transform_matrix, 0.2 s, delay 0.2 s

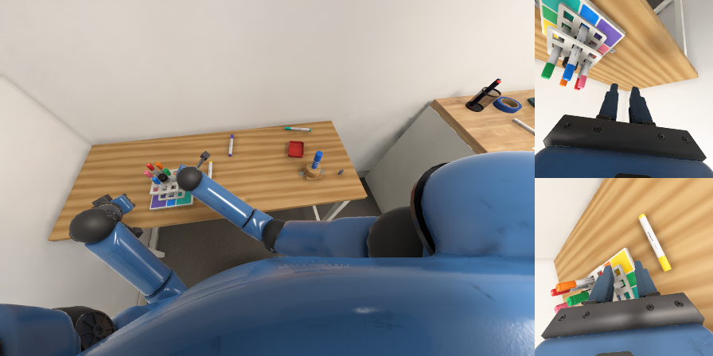R 571 178 109, 64 19 -74, -35 -79 -51, 38. L 453 390 187, 64 29 -71, -42 91 0, 23. Base. Camera 95 -18 742, 50 -14 -86, -27 -96 0
right matrix: 0.681 -0.350 0.643 0.571 -0.588 -0.785 0.195 0.178 0.437 -0.511 -0.741 0.109; gripper: 0.038
left matrix: -0.644 -0.420 0.640 0.453 -0.301 0.908 0.293 0.390 -0.704 -0.004 -0.710 0.187; gripper: 0.023
base: 0.000 0.000 0.000

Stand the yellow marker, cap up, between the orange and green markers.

right matrix: 0.750 -0.175 0.638 0.556 -0.172 -0.983 -0.068 0.149 0.639 -0.058 -0.767 0.072
left matrix: -0.644 -0.420 0.640 0.453 -0.301 0.908 0.293 0.390 -0.704 -0.004 -0.710 0.188
